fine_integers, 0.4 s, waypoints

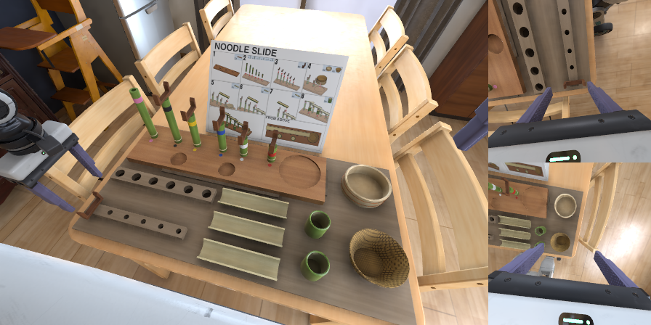R 409 -285 1074, 0 0 -100, 0 -100 0, 128. L 317 474 815, 0 0 -100, -100 1 0, 90. Base. Head 14 52. Camera 143 18 1279, 60 15 -79, 24 -97 0
40878,-28483,107393,-31404,-2,-10,12800,31674,47373,81549,-22062,22360,-37,9000,0,0,0,2456,9068

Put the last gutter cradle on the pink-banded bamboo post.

40873,-28470,107349,-31412,2,-10,12800,30328,47935,75263,-22053,22355,-38,9000,-15,-1,2,2474,9047
